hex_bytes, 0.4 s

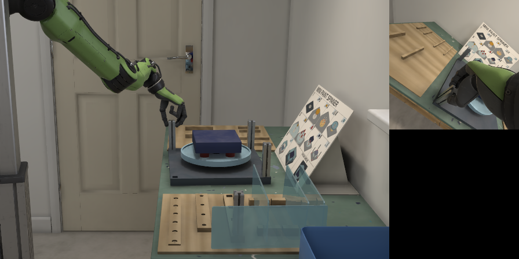R -74 500 1902, -1 100 -2, 99 1 10, 21, tips 14 26 125, 24 62 126, 6 62 125, -10 44 55. Base. Camera 627, 0 27 96, 100 -1 0

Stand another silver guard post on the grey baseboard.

80080080080080080096F8097A480280088080280189A8028007D984C800800800
